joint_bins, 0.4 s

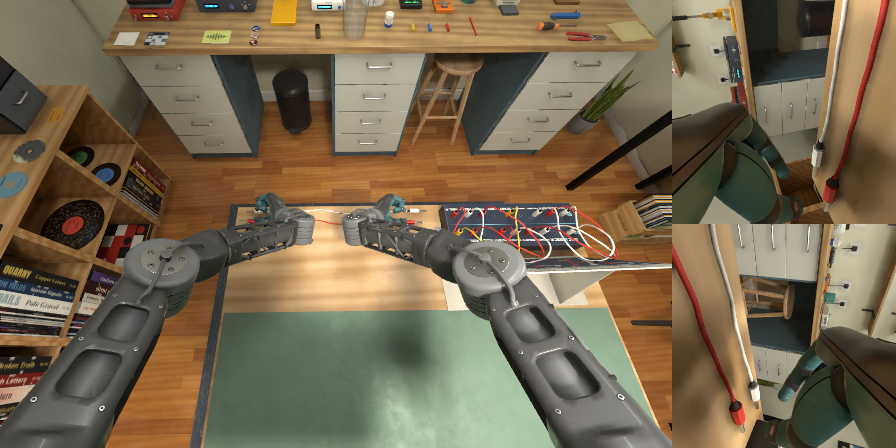R joints 62 5 -117 48 23 -83 62, 612 -214 62, -3 -84 -54, 100 -3 1, 11, tips 15 29 124, 15 66 125, 6 44 74, -10 40 66. L joints 63 10 -118 52 21 -79 61, 620 250 59, 0 85 -53, -100 1 1, 11, tips 15 -28 125, 15 -65 125, 6 -44 74, -10 -41 67. Torso joints 514. Base. Head 0 65. Camera 221 0 836, 42 0 -91, 0 -100 0

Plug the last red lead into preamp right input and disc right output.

124 130 127 122 125 135 129 30 128 128 128 128 128 128 128 128 128 128 128 128 123 128 128 120 126 133 130 30 128 128 128 128 128 128 128 128 128 128 128 128 128 128 128 128 128 128
